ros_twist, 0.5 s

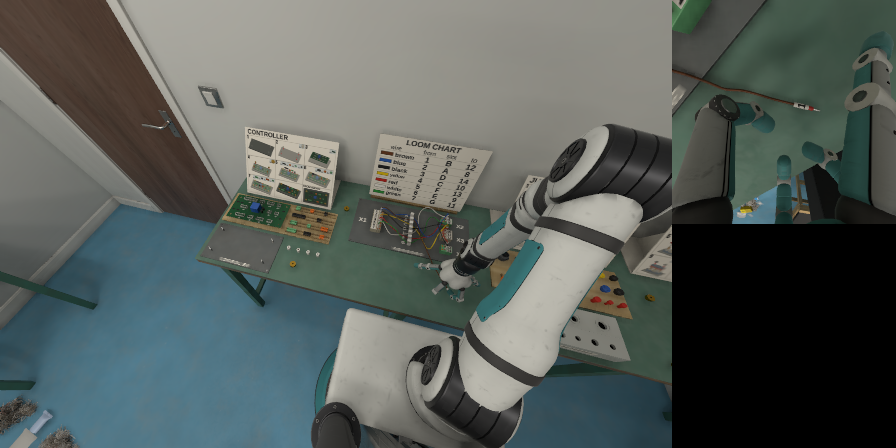R 404 -100 901, 0 0 -100, -100 9 0, 44, tips 0 -30 133, 110 -36 132, 18 24 132, -18 24 132, -110 -36 132. Base. Camera 10 204 1760, 53 14 -83, 25 -97 0

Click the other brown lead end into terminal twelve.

twist: {linear: {x: 0.012, y: -0.029, z: -0.075}, angular: {x: 0.01, y: 0.00, z: -0.11}}
gripper: {position: 0.044}
thumb: {thumb_x: 0.000, thumb_y: 0.000, thumb_z: 0.000}
index: {index_x: 0.000, index_y: 0.000, index_z: 0.000}
middle: {middle_x: 0.000, middle_y: 0.000, middle_z: 0.000}
ring: {ring_x: 0.000, ring_y: 0.000, ring_z: 0.000}
little: {little_x: 0.000, little_y: 0.000, little_z: 0.000}
cmd_vel: {linear: {x: 0.000, y: 0.000}, angular: {z: 0.000}}
